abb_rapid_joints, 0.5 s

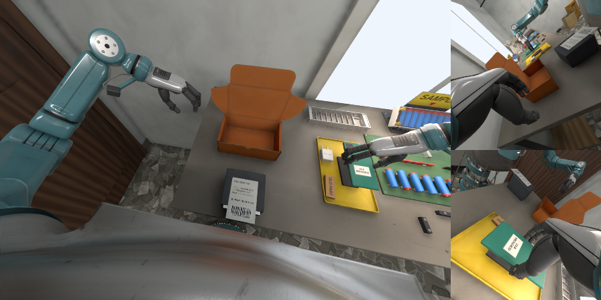R joints 40 63 -27 91 103 -88 -76, 436 -364 876, 0 0 -100, -1 100 0, 69, tips 15 6 124, 21 89 126, 4 89 125. L joints 48 48 -25 102 97 -81 -46, 480 212 951, 4 -20 -98, -17 96 -21, 46, tips 15 -16 124, 21 -77 125, 4 -78 125. Torso joints 266. Base. Camera 151 14 1304, 50 10 -86, 20 -98 0
T_ROB_R: MoveAbsJ [39.8,63.1,-26.6,91.2,102.9,-88.0,-76.1], vmax, fine, tool0;
T_ROB_R: g_MoveTo 68.5;
T_ROB_R: Set_thumb [15.5,5.6,124.4];
T_ROB_R: Set_index [21.3,88.9,125.5];
T_ROB_R: Set_middle [4.1,89.4,125.2];
T_ROB_L: MoveAbsJ [48.1,48.2,-25.4,102.0,97.2,-81.0,-45.7], vmax, fine, tool0;
T_ROB_L: g_MoveTo 46.0;
T_ROB_L: Set_thumb [15.2,-16.4,123.8];
T_ROB_L: Set_index [21.1,-77.1,125.0];
T_ROB_L: Set_middle [4.1,-77.7,125.2];
Set_torso [265.7];
Set_base [0.0,0.0,0.0];

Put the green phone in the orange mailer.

T_ROB_R: MoveAbsJ [38.6,65.0,-25.3,94.3,103.9,-86.3,-71.2], vmax, fine, tool0;
T_ROB_R: g_MoveTo 53.5;
T_ROB_R: Set_thumb [16.3,27.8,122.6];
T_ROB_R: Set_index [21.0,74.6,125.5];
T_ROB_R: Set_middle [4.1,81.2,124.4];
T_ROB_L: MoveAbsJ [48.0,48.2,-25.4,102.1,97.3,-80.9,-45.7], vmax, fine, tool0;
T_ROB_L: g_MoveTo 45.9;
T_ROB_L: Set_thumb [15.2,-16.2,123.8];
T_ROB_L: Set_index [21.0,-77.8,125.0];
T_ROB_L: Set_middle [4.2,-78.4,125.1];
